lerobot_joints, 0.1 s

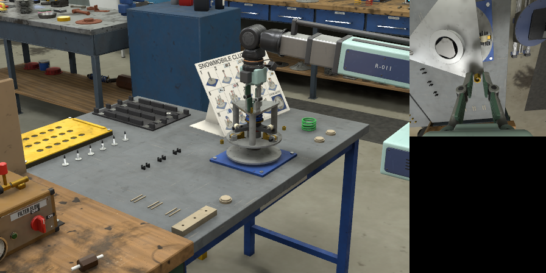R joints -6 95 68 68 0 -95 -78, 641 68 215, 0 0 -100, -100 10 0, 20. Torso joints 701. Base. Camera -333 1516 795, 59 -72 -36, -78 -62 -2
{"j1.pos": -6.5, "j2.pos": 94.9, "j3.pos": 68.3, "j4.pos": 68.3, "j5.pos": 0.2, "j6.pos": -94.7, "j7.pos": -77.9, "grip.pos": 21, "t1.pos": 701.0, "forward.pos": 0.0, "left.pos": 0.0, "turn_left.pos": 0.0}

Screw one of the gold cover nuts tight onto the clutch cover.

{"j1.pos": -6.4, "j2.pos": 94.9, "j3.pos": 68.6, "j4.pos": 68.6, "j5.pos": 0.3, "j6.pos": -94.9, "j7.pos": -118.9, "grip.pos": 21, "t1.pos": 701.0, "forward.pos": 0.0, "left.pos": 0.2, "turn_left.pos": 0.0}
